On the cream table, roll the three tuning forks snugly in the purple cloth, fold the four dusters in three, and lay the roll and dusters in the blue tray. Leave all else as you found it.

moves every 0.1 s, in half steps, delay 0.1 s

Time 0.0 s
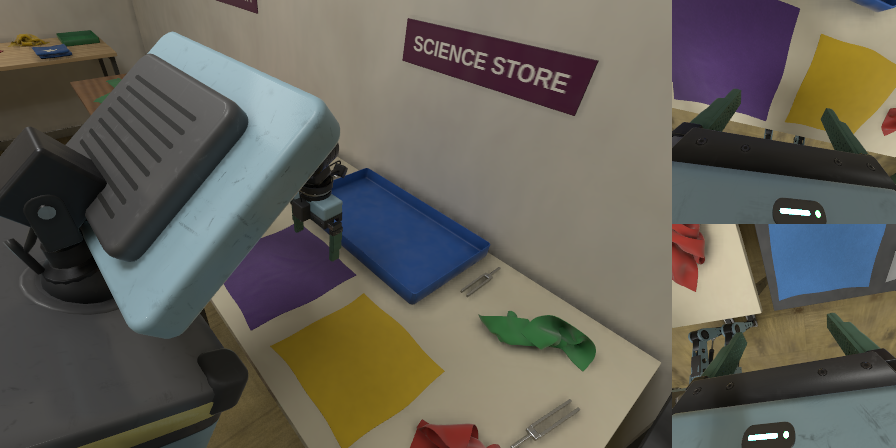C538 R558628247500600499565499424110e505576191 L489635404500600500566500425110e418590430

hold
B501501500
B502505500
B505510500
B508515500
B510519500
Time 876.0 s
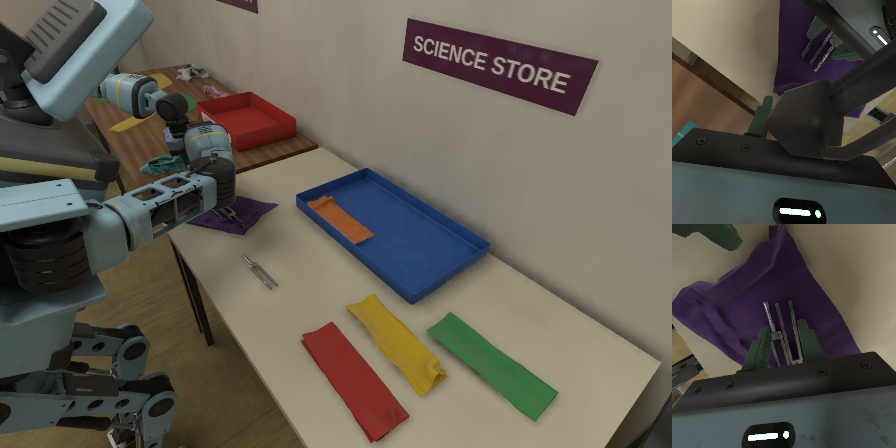C538 R406674499500600500572500570036e433613427 L388662521518598491458499409031e303592533

R505498492
R507498491
R507500491
R507500491
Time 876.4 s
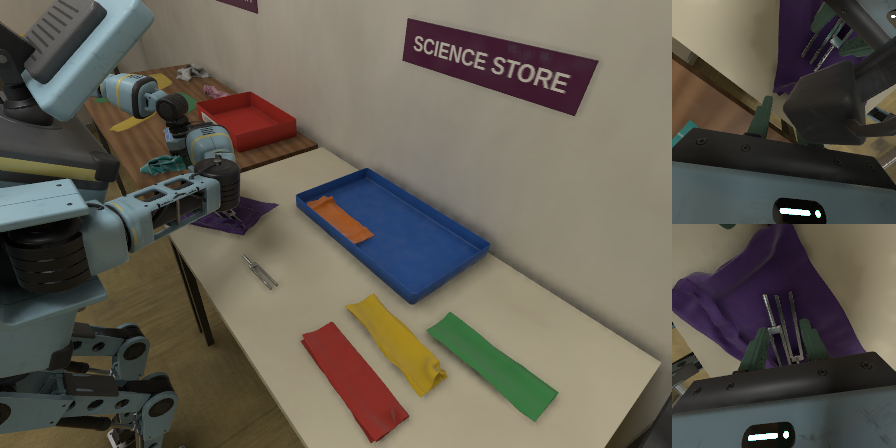C538 R407673497500600500572500570042e436613425 L388662521518598491458499409031e303592533

R505500492
R507500491
R506500489500500500507
R506500489
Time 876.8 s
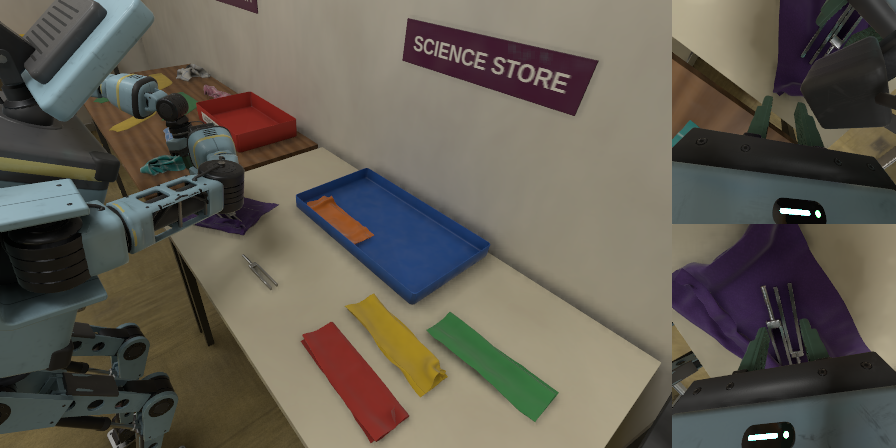C538 R409673495500600500572500570042e438614424 L388662521518598491458499409031e303592533

R505498492
R507498491
R507500491
R507500491500500500503e510496494
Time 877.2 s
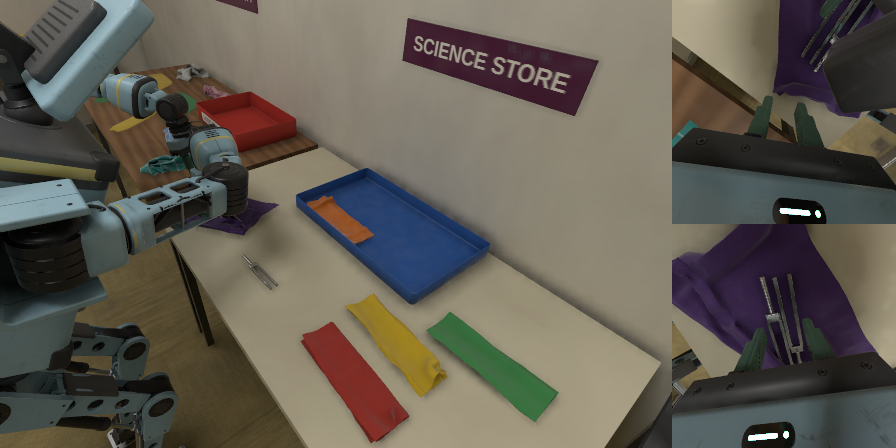C538 R410673493500600500572500570049e441614422 L388662521518598491458499409031e303592533

R507502491e510496494
R507502491e512496491
R505504492
R504506494
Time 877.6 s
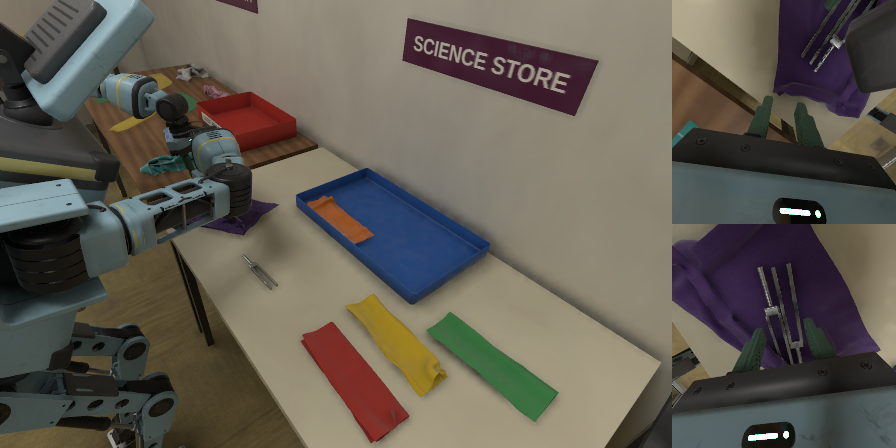C538 R411673491500600500572500570052e443613421 L388662521518598491458499409031e303591533

R502510495
R503512497
R503512497
R503510497
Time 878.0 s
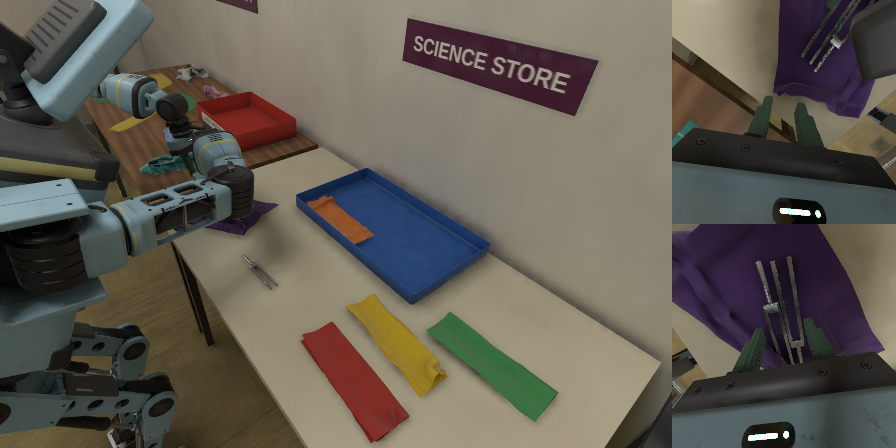C538 R412675490500600500572500570052e443614420 L388662521518598491458499409031e303592533

R503510497
R504512499
R502512499
R499508498
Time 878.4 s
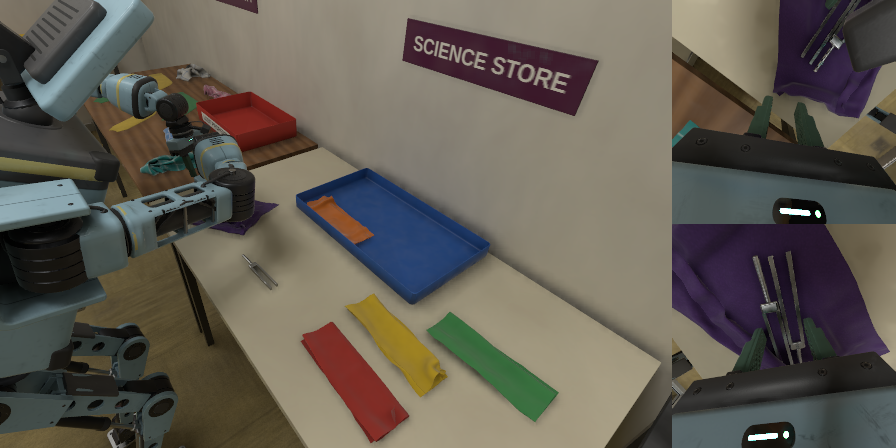C538 R413678489500600500572500570052e444616419 L388662520518598491458499409031e303592533

hold
R500500500
hold
R500500500500500500494
R500500500
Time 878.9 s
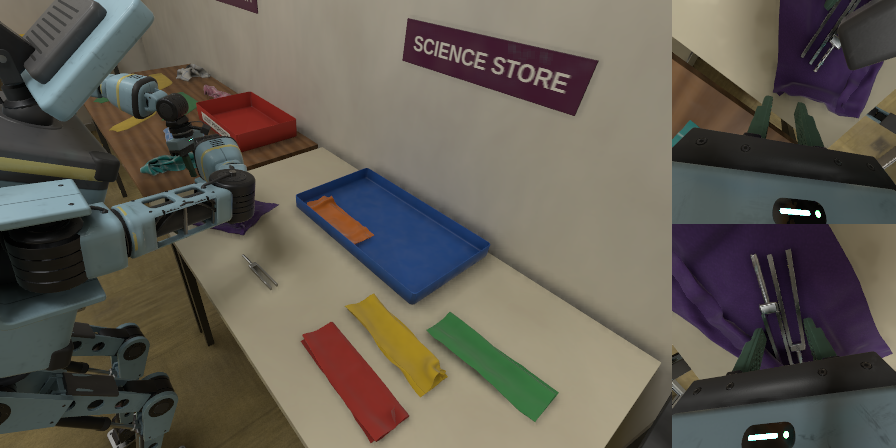C538 R413678489500600500572500570051e444616419 L388662521518598491458499409031e303592533

R500500500500500500494
R500500500500500500494
hold
R500500500500500500494
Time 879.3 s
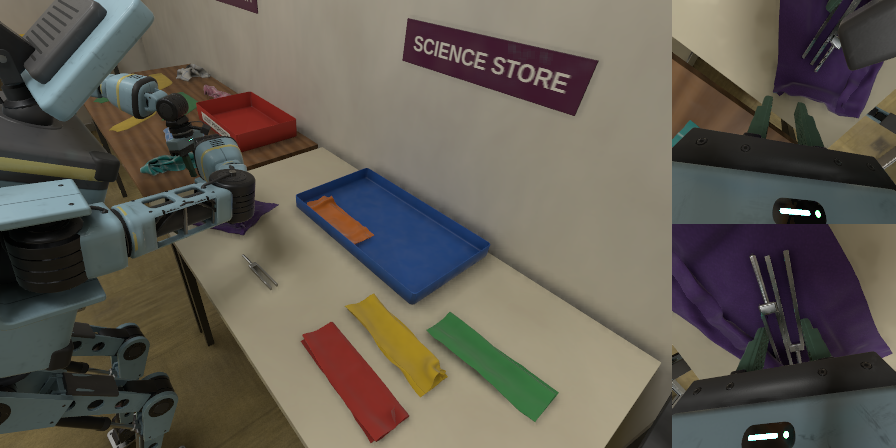C538 R413678489500600500572500570045e444616419 L388662521518598491458499409031e303592533

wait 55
R498494505
R495486508
R495480510
R498480511
R505480513
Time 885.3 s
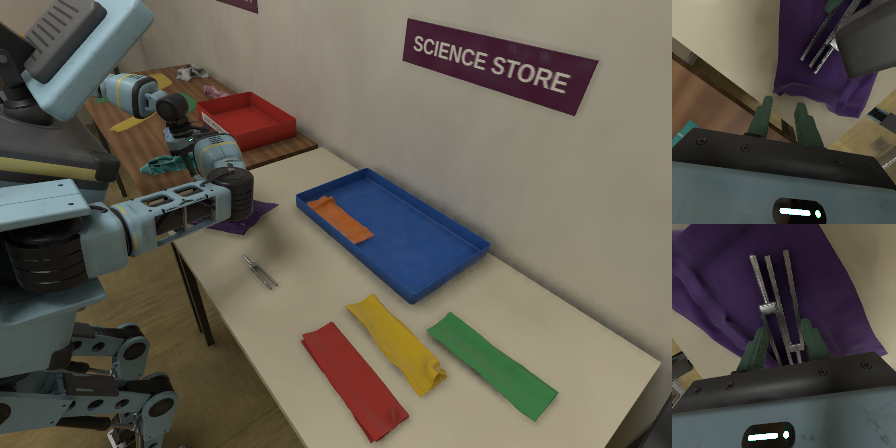C538 R412676491500600500572500570045e442614421 L388662521518598491458499409031e303592533

R508478514
R509480512
R508484510
hold
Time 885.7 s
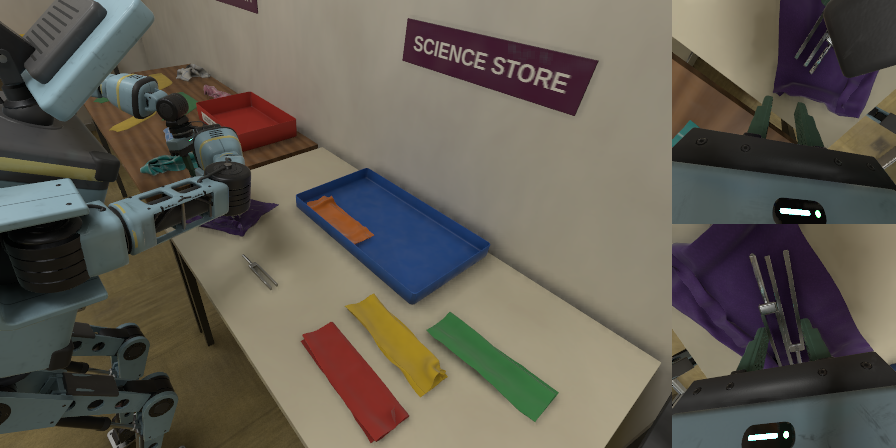C538 R414672494500600500572500570045e441612422 L388662521518598491458499409031e303592533

R501496502
hold
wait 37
R516494498
R534490493
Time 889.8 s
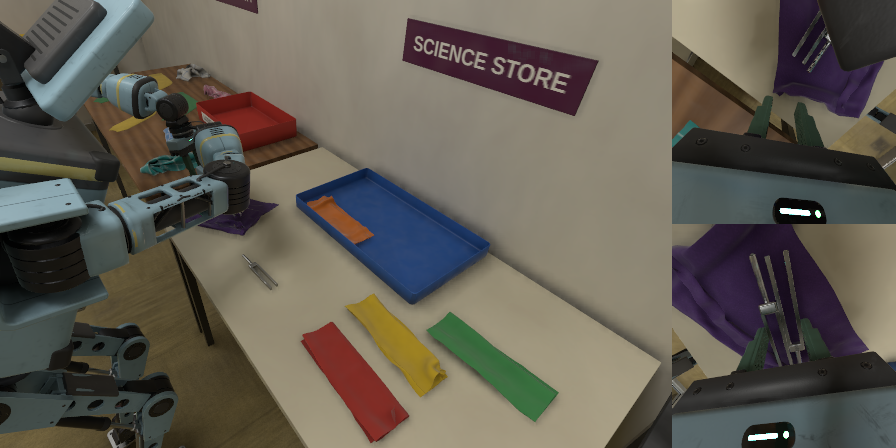C538 R414671494500600500572500570045e441612422 L388662521518598491458499409031e303592533

R545488489
R547490484
R545492478
R541494472e535492469
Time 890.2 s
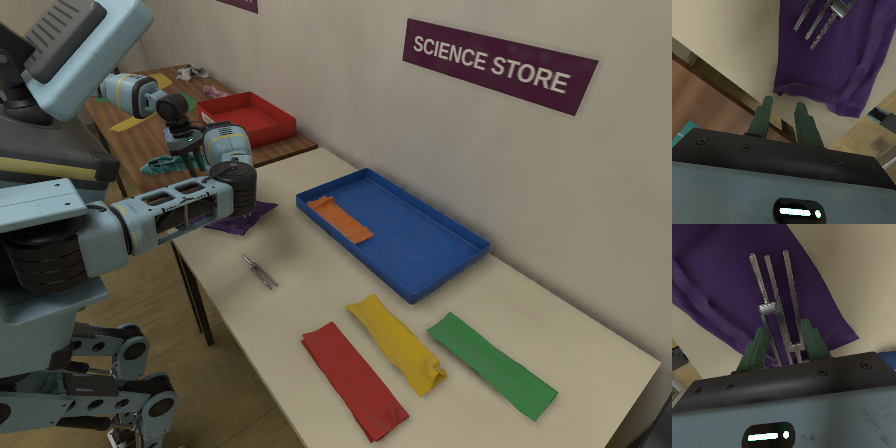C538 R424669491500600500572500570045e448611417 L388662521518598491458499409031e303592533

R538496466e538494464
R539498462e539496462
R539500457500502500500e539498457
R542500454
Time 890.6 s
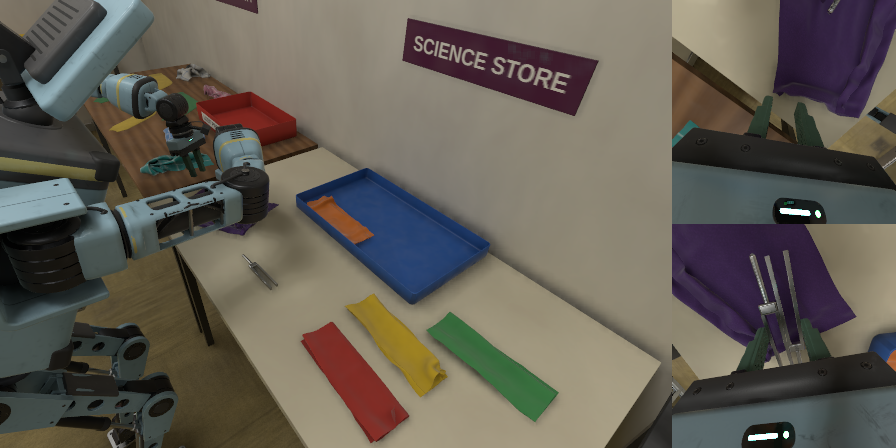C538 R432669484500600501572499570045e456610409 L388662521518598491458499409031e303592533

R544500453498502501500
R544500453498502501500
R545500450500502500500
R545500449500502500500
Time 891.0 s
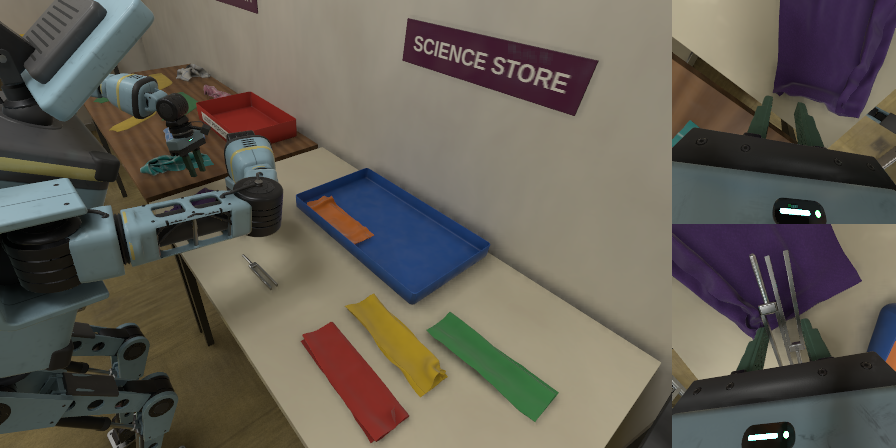C538 R441669473500600500573500568045e464611398 L388662521518598491458499409031e303592533

R545500450
R543498451498502501500e527494447
R543500451e525492448
R543500451500502500500e522494446
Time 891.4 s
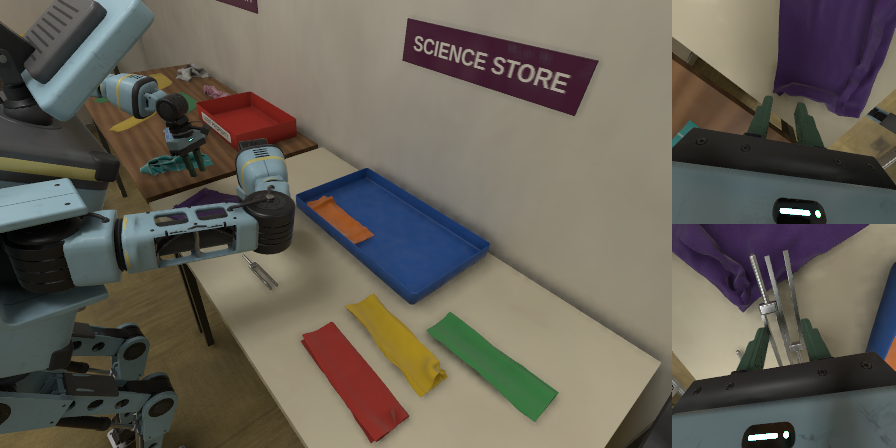C538 R451669463500600500574500567045e470610387 L388662521518598491458499409031e303592533

R546504448500504500500e521498443
R548506445e519498439
R546510446
R542510452500502500500
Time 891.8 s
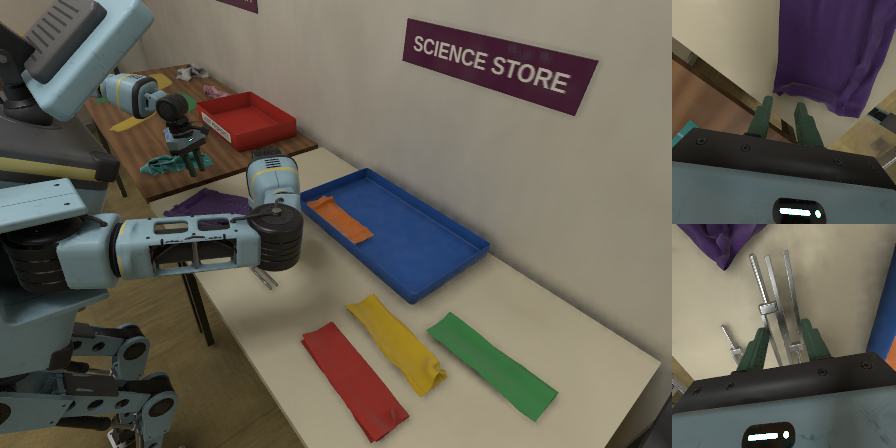C538 R461671451500600500575500566045e474610374 L388662521518598491458499409031e303592533

R531514464
R521516477
R510520488
R506520493
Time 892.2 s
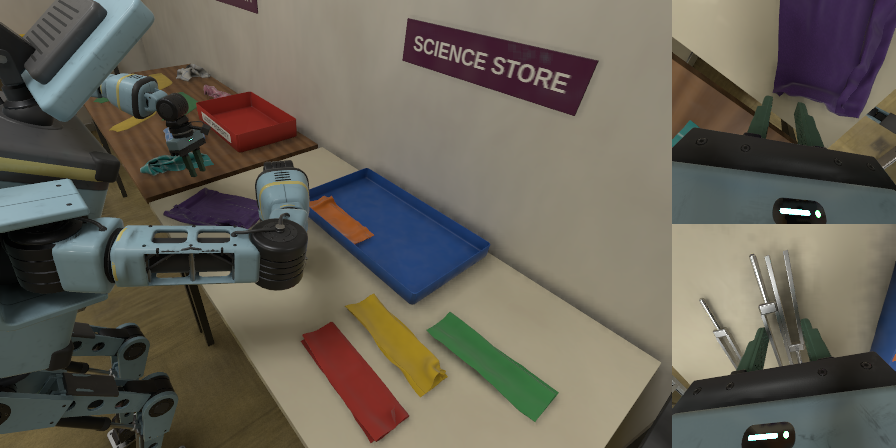C538 R467675444500600501576500565045e475612368 L388662521518598491458499409031e303592533

R503512497
hold
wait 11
R498502501
R498504501
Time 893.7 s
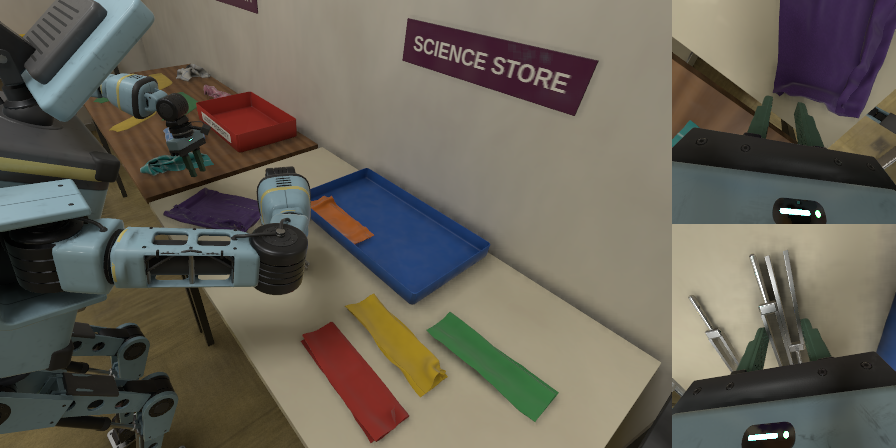C538 R467677444500600500576500565045e474613368 L388662521518598491458499409031e303592533

R500508500
R500508500
R500506500
R500504500
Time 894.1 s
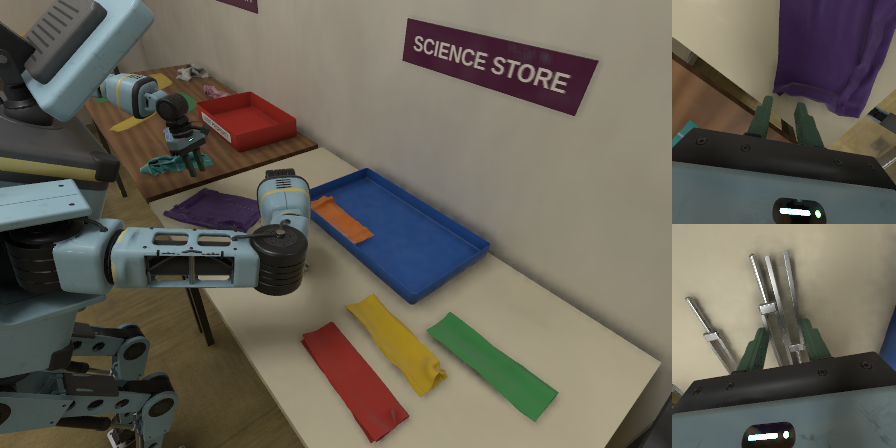C538 R467678444500600500576500565045e474614368 L388662521518598491458499409031e303592533

hold
hold
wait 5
R500502500500500500510
R500502500500500500508
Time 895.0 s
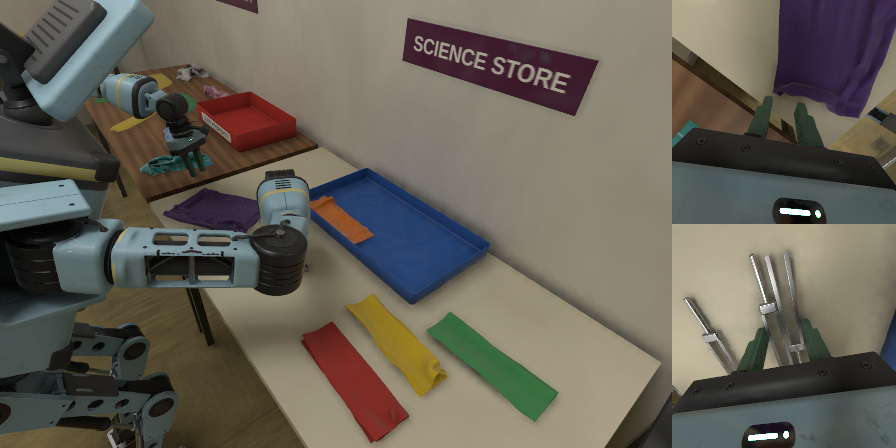C538 R467679444500600500576500565049e474614368 L388662521518598491458499409031e303592533

hold
hold
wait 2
R499478503
R498456505
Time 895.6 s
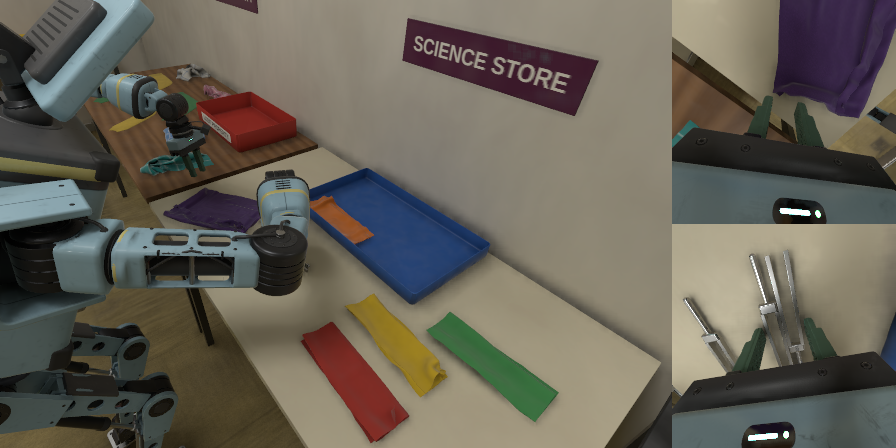C538 R467677444500600500576500565053e474613368 L388662521518598491458499409031e303592533

R495446510 L500502500
R492452514500500500496e501472515 L502502499
R490464523500498500500 L502502499
R488476535501494502495 L502502499501500502500
